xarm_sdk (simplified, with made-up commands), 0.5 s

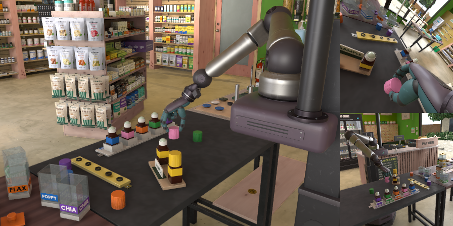R 520 -63 111, -1 -1 -100, 77 63 -1, 36, tips 15 23 124, 24 73 125, 7 73 125, -10 42 57, -22 41 51. Base. Camera -285 916 582, 62 -73 -30, -76 -65 0
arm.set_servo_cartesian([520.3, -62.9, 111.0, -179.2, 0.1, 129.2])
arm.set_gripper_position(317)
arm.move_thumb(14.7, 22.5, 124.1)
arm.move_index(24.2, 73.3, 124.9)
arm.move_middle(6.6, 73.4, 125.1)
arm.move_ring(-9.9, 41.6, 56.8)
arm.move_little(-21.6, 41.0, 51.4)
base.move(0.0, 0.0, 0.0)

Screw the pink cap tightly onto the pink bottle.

arm.set_servo_cartesian([548.2, -17.2, 150.0, -179.8, -0.2, 108.9])
arm.set_gripper_position(187)
arm.move_thumb(15.1, 32.0, 122.2)
arm.move_index(23.5, 68.5, 124.0)
arm.move_middle(6.5, 68.4, 124.0)
arm.move_ring(-9.9, 42.5, 56.0)
arm.move_little(-21.3, 41.1, 51.2)
base.move(0.2, 0.0, 0.0)
